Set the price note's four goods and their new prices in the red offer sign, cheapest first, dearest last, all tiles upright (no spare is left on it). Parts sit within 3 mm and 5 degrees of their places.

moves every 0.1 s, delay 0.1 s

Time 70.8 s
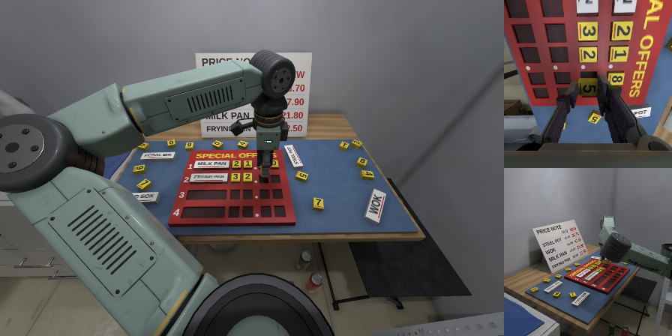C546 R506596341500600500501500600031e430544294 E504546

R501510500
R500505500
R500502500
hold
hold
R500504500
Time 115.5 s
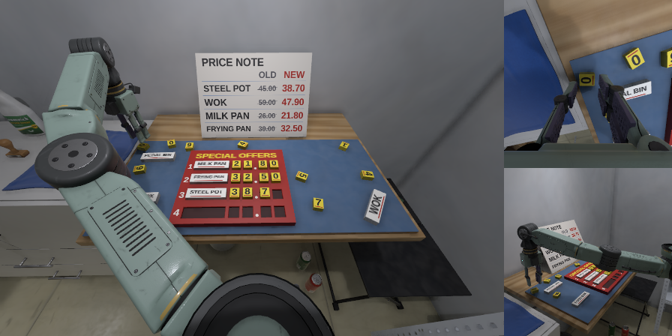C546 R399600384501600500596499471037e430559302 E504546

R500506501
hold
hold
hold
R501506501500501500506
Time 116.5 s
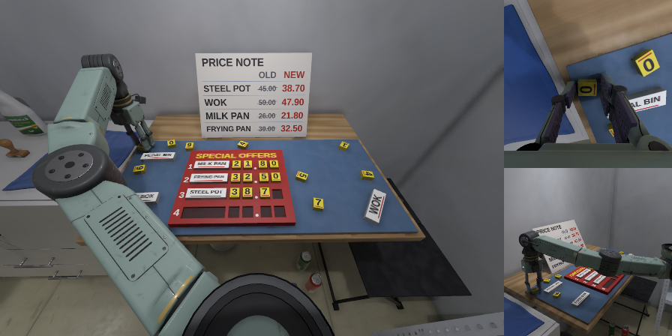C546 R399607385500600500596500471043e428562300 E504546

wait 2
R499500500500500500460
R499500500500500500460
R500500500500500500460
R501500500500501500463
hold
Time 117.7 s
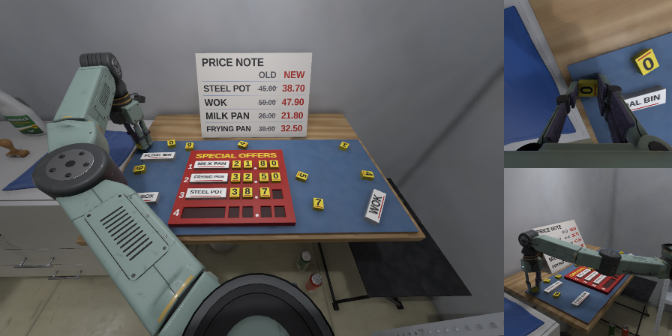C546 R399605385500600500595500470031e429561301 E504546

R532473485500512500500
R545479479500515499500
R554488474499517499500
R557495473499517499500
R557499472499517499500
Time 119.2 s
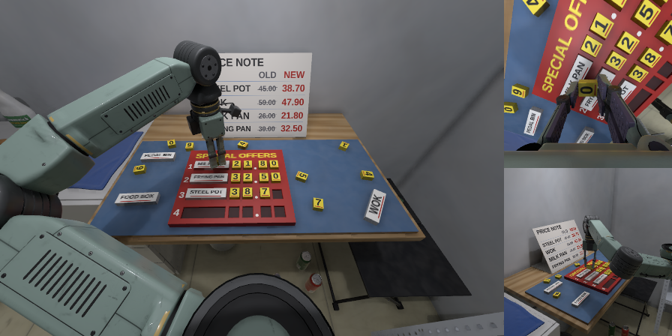C546 R477593347499600501541501409031e419552281 E504546

R559500473499517499500
R558501473499518499500
R559502473499518499500
R553504475499516499500
R545506478500514499500
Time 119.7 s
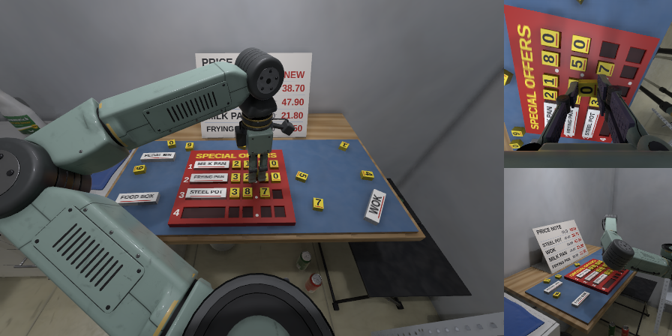C546 R506594332499600500511500401031e428548294 E504546

R531509486500509498500
R515513494
R505514499499501499500
R500511500
R500506500
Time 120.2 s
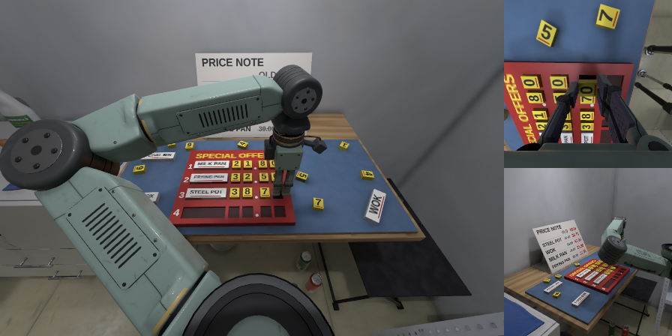C546 R516599327500600500501500400031e431549299 E504546

hold
hold
hold
R501504501
R501508501
R501510500
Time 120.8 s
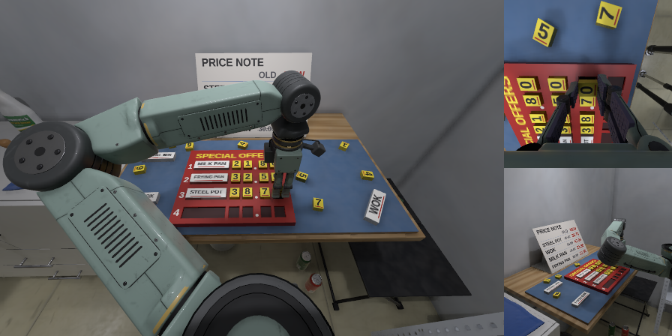C546 R516601327500600499501499400031e431550299 E504546

R500509500
R500506500
R500504500
R500503500
hold
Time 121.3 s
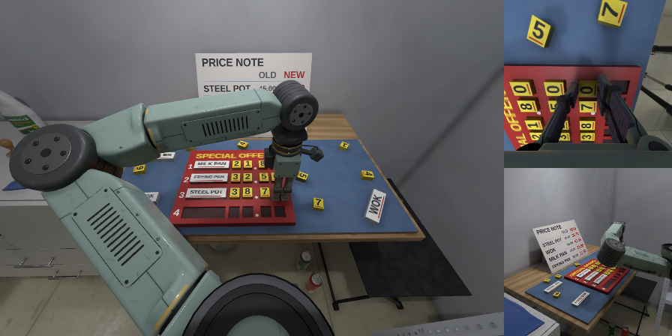C546 R516604327500600499501499400031e431552300 E504546

hold
R500501500500500500511
hold
hold
hold
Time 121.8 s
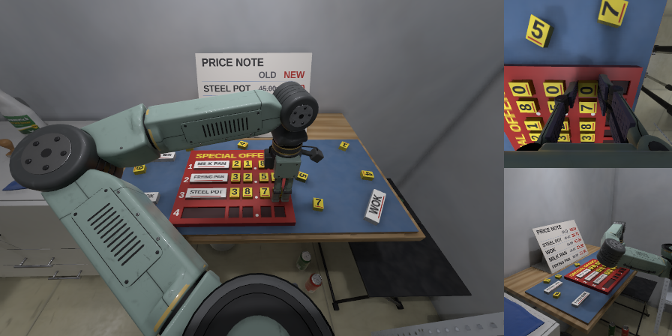C546 R516605327500600500501500400042e431552300 E504546

hold
hold
R500496500
R500489500
R507481499500496500500
R520476497500489500500
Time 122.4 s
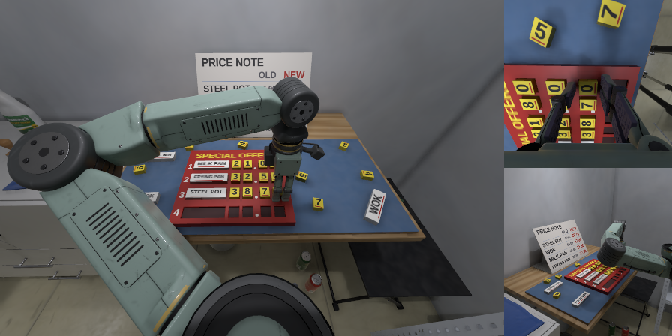C546 R516602327500600500501500400043e431551299 E504546

R537477495500483500500e529483523
R550483494500479500500e540488533
R558491493500477500500e549495540
R562496492500475500500e555502543
R563499491500475499500e558504539
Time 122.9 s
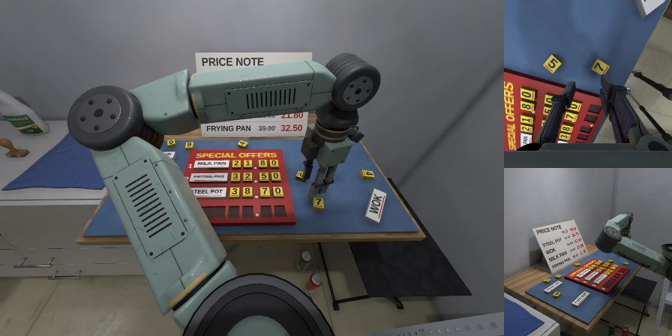C546 R539593324500600500534500406043e447543311 E504546

R563500491500475499500e560503533
R561502492500476499500e560500525
R562503492500476499500e561504522
R557507492500477499500e556503515
R546511494501481499500
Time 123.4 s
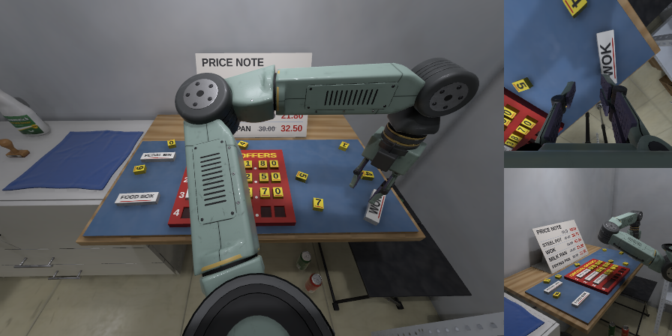C546 R571594319500600499571500429043e479545327 E504546

R530514496501487499500
R514516499500493499500
R503515501
R499511501
R499507500
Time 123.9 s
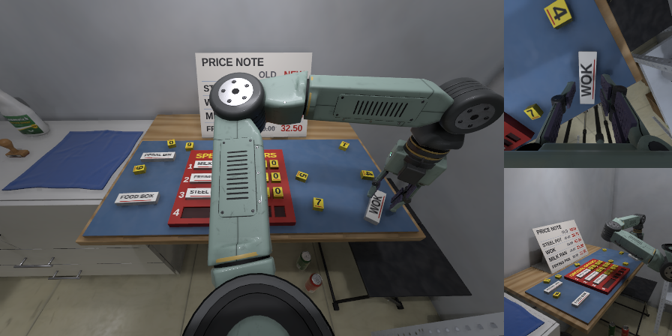C546 R582600318500600500581500442043e492545329 E504546

hold
hold
hold
R500505501500501500500
R500511501
R500514501500501500500
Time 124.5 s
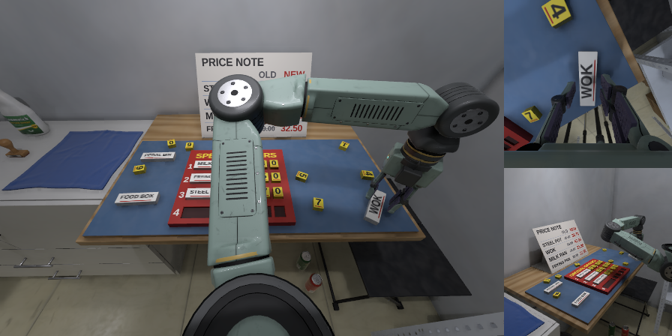C546 R581603318500600500581500441043e491547330 E504546

R500513500
R500508500
hold
hold
R500500499500500500460
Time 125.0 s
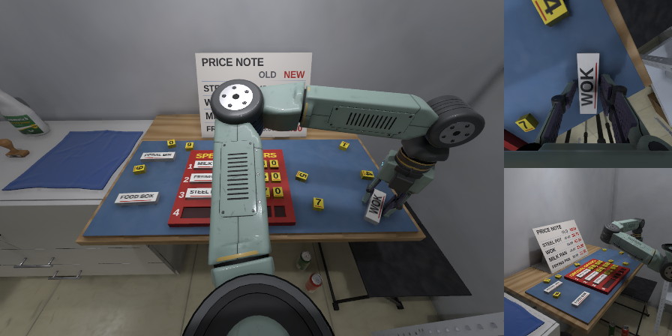C546 R581607318500600500580500441043e491549330 E504546

R500500500500500500460
R500500500500500500460
hold
hold
hold
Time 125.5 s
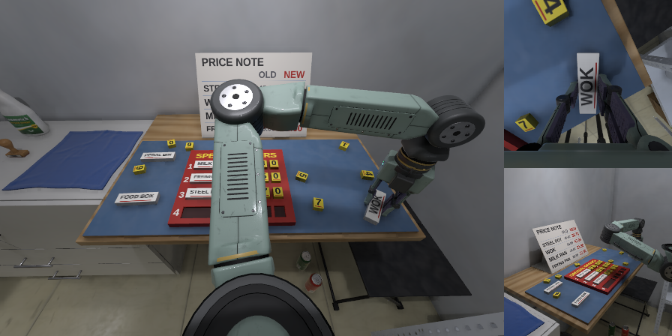C546 R581607318500600500580500441032e491548330 E504546

R500498500
R500490500
R498479500500501500500
R487472499500504500500
R474471499500508500500
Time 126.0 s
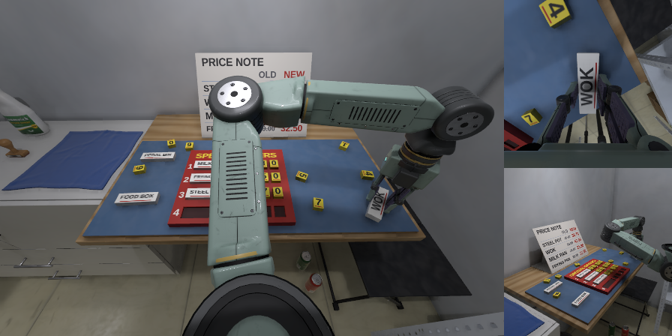C546 R579600318501600500579499439031e490546329 E504546

R457476498500511500500
R446483497500513501500e450506491
R439492497500514501500
R438498497500514501500
R437500497499514501500
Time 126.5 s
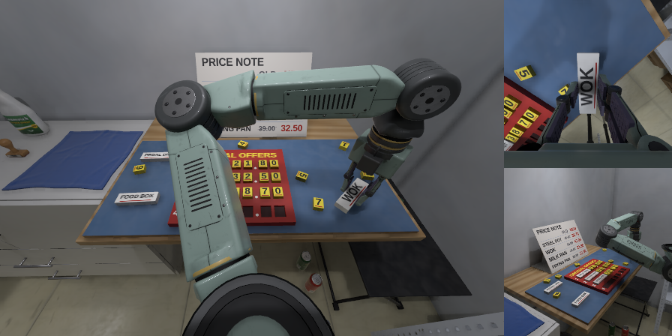C546 R553593317501600501564500423031e464549324 E504546

R437500496499514501500e442514473
R438501496499514501500e442508464
R438501497500514501500e443500453
R437500497500514501500e444497443
R437500497500514501500e449495436
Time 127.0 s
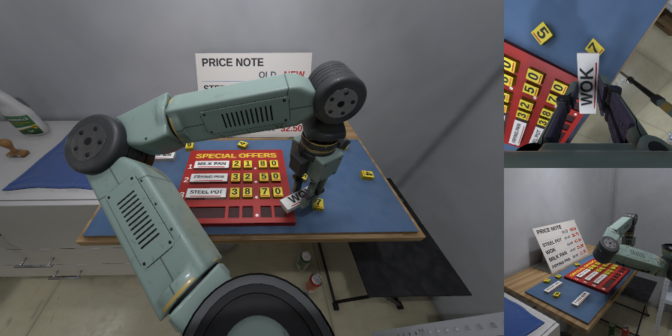C546 R524593316501600500545500411031e439553310 E504546

R438500496500514501500e456498434
R437500496500514501500e462501431
R438500496499514501500e469501430
R437501497499514501500e476500428
R438501497500514501500e484498430
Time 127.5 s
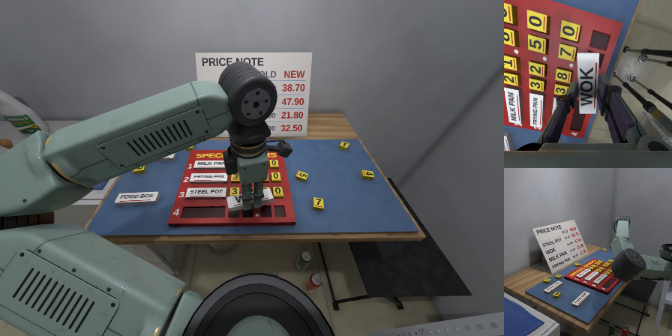C546 R489593314501600500519500402031e414553268 E504546

R440502497500513501500e490499436
R447505497500512501500e495501448
R457508498500510501500e499500459
R475512499500506501500e502494473
R491514500e502495488
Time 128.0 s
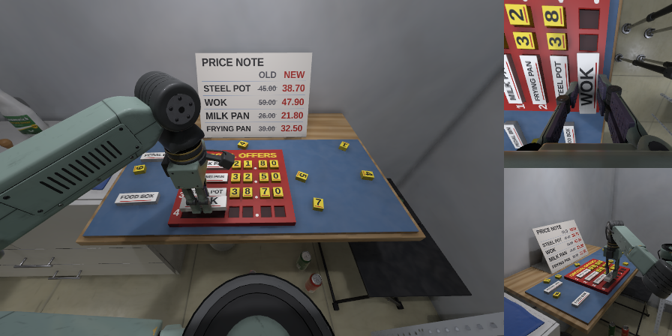C546 R467595313501600500501500400031e411554246 E504546

R499512500e500499496
R500508500
R500504500
hold
hold
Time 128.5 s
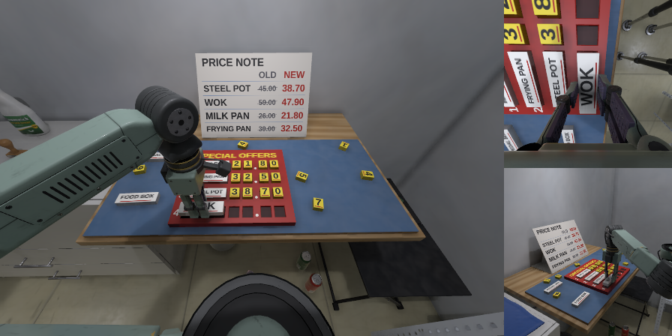C546 R466600313500600500500500400031e411554242 E504546

hold
R500504501
R500508501
R500510501
R500508500
R500506500
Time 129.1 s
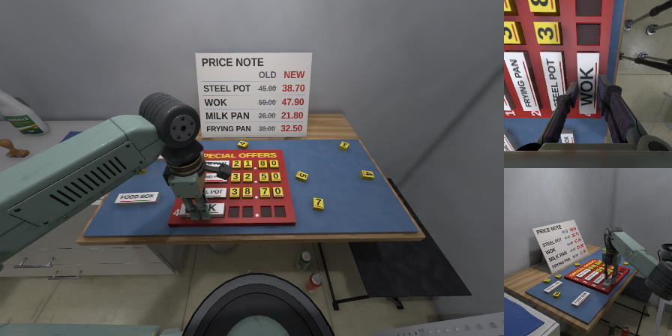C546 R466603313500600499500499400031e411555243 E504546

R500504500
hold
R500501500
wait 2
R500501500500500500511
hold
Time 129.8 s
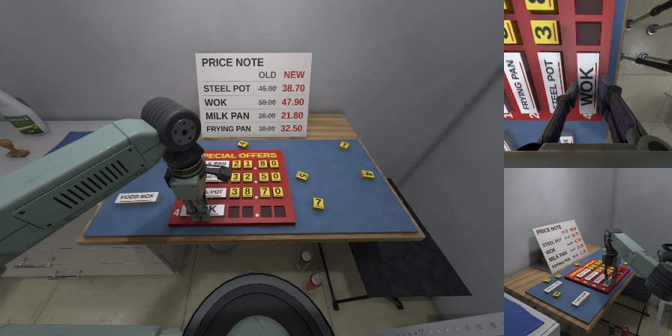C546 R466604313500600500500500400032e411556243 E504546

hold
hold
R500496500
R500489500
R502481507500496500500
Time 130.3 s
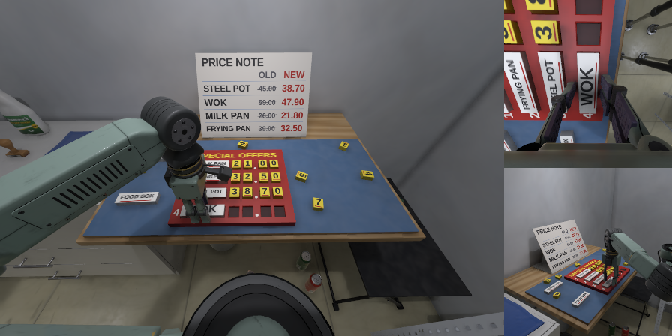C546 R466603313500600500500500400043e411555243 E504546

R506476519500490500500
R511477534500483500500
R515483547500479500500
R518490555500477500500e513485557
R519496557501476500500e513496559
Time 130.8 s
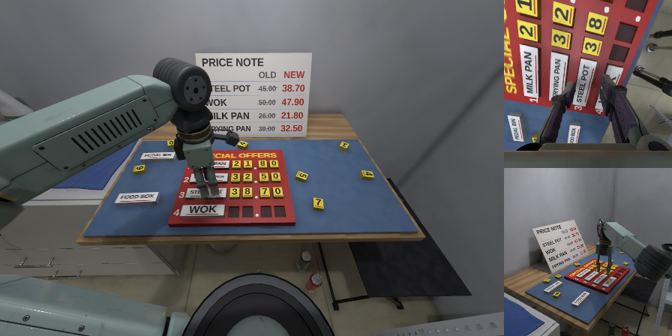C546 R472593331500600499529499404043e416544261 E504546

R519499558501476500500e514506561
R519500558501476500500e519504558
R519501558501476500500
R519501558501476500500
R519501558501476500500
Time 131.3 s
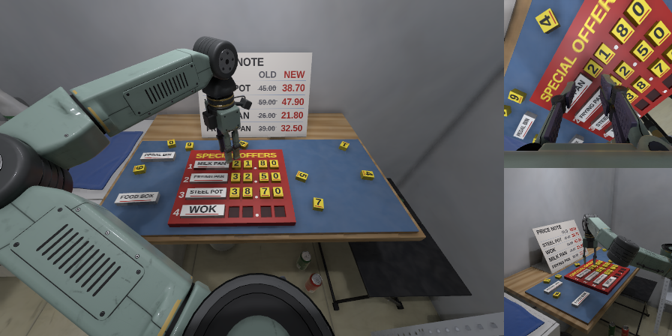C546 R481593357501600499563499422043e424544285 E504546

R518504558501476501500e530511549
R517508554501478501500e529516545
R515513545501481500500e525514535
R509515530502487500500e516509521
R503516513502493500500
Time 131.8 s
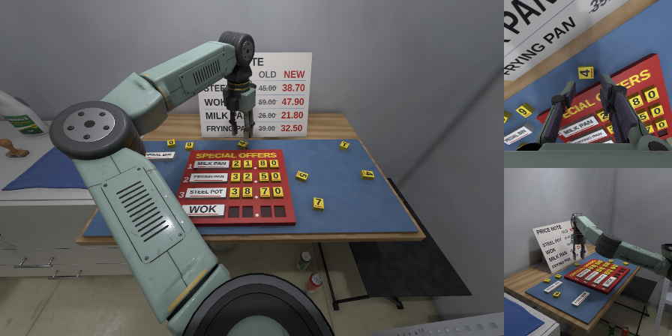C546 R490596383501600499587499451043e440547307 E504546

R500516503
R500512500
R500506500
R500502500
hold
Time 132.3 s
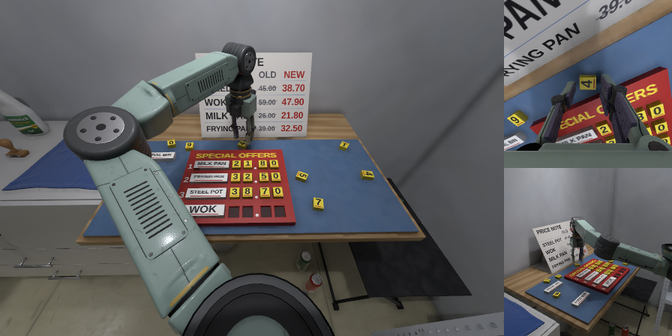C546 R490601385501600500589500454043e441550310 E504546

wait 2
R500506500500501500500
R500512500
R500515500500501500500
R500513500
R500508500
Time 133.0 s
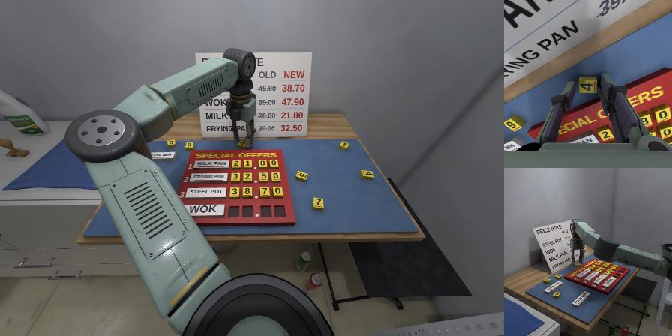C546 R490606385501600500588500452043e440553310 E504546

hold
hold
hold
R500500500500500500460
R500500500500500500460
R500500500500500500460
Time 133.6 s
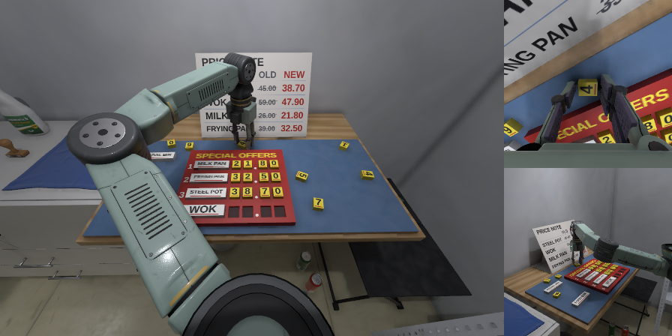C546 R490607385501600500588500452042e440553310 E504546

hold
hold
hold
R500494500
R500484500
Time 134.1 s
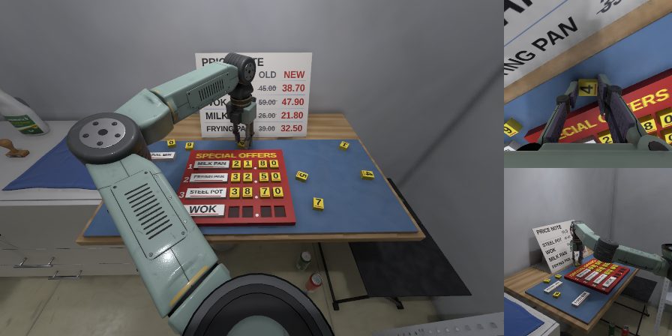C546 R490607385501600500588500452031e440553310 E504546

R500474493500505500500
R499469479500512501500
R498473461500520501500
R497480445499525500500
R497490436499527500500
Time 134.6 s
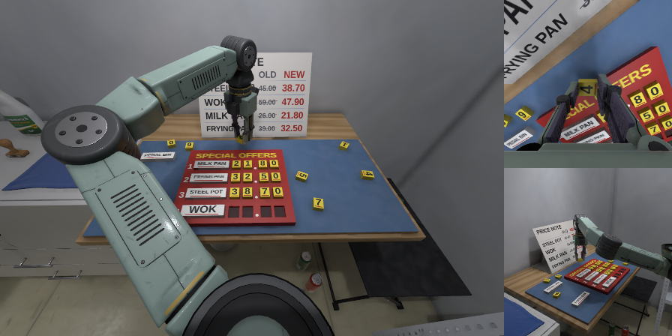C546 R490595374500600501577501436031e434547301 E504546

R497496431498528500500
R497499430498528500500
R497500430498528500500
R497501430498529500500
R497502431498528500500
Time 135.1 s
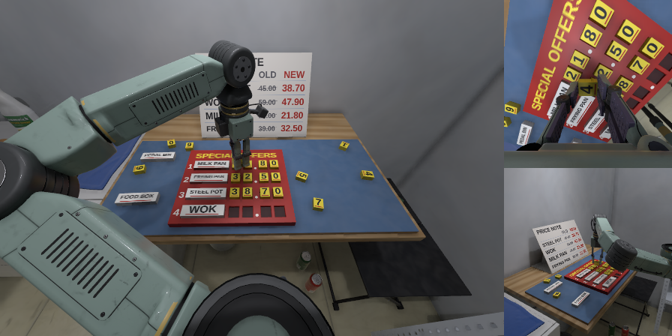C546 R488593340500600502538501407031e419550280 E504546

R497504436498526500500e482507456
R497507446498522500500e487504460
R498511462498516500500e491507473
R500515482499508499500
R500514496
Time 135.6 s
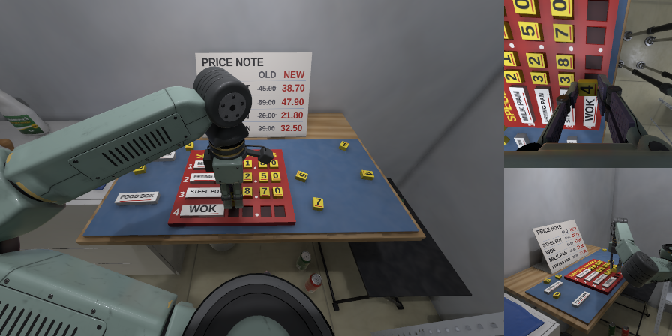C546 R486595314500600501502501400031e413553265 E504546

R500510500
R500506500
hold
hold
hold
